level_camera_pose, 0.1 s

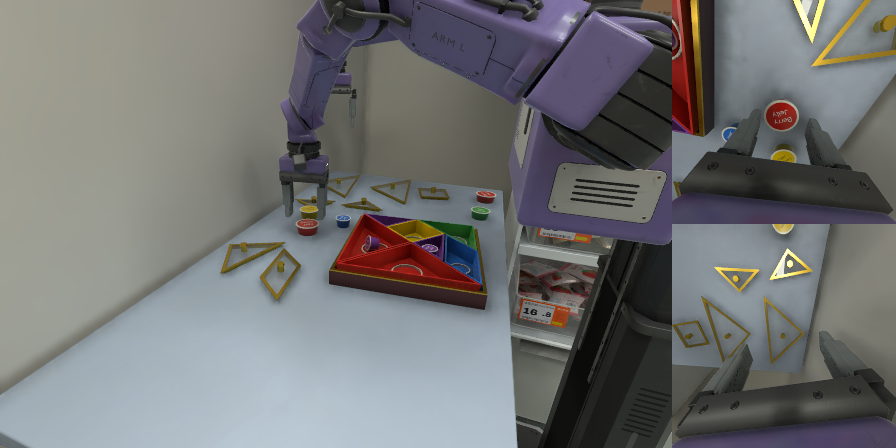R -8 153 1037, 0 100 0, -100 0 10, 94. L -63 305 762, 0 100 0, -98 0 20, 63. Base. Camera 355, 1 40 92, 100 -1 0
R498538509500600500400500510094 L484576441500600500402500520063 B500500500

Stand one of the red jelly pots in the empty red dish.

L485581441500600500402500520063
